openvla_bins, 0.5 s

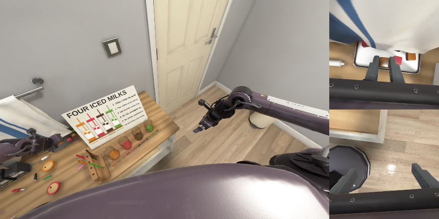R 211 86 649, -20 42 88, 64 -63 44, 110. L -667 205 694, -32 20 93, 75 -54 38, 19. Base. Camera 745, 0 -58 -82

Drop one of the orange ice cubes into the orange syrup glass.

128 128 128 128 128 128 255 175 94 64 112 144 137 39 128 128 128
